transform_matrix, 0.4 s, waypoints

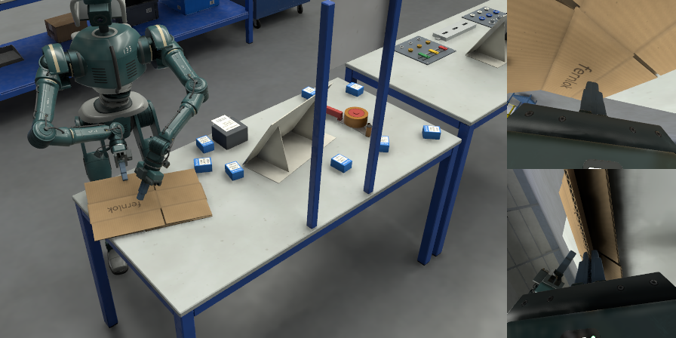R 425 -83 64, 86 -10 -50, -50 6 -86, 3. L 567 -60 70, 15 -49 -86, 95 30 -1, 0. Base. Camera 2273 -378 1468, -73 33 -60, 42 91 -1
right matrix: -0.120 -0.500 0.858 0.425 -0.993 0.060 -0.104 -0.083 0.001 -0.864 -0.503 0.064; gripper: 0.003
left matrix: -0.261 0.954 0.147 0.567 0.819 0.299 -0.490 -0.060 -0.512 -0.007 -0.859 0.070; gripper: 0.000
base: 0.000 0.000 0.000

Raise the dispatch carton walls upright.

right matrix: -0.120 -0.819 0.561 0.432 -0.993 0.102 -0.064 -0.084 -0.005 -0.565 -0.825 0.199; gripper: 0.001
left matrix: -0.124 0.988 0.089 0.588 0.705 0.151 -0.693 0.045 -0.698 -0.023 -0.715 0.144
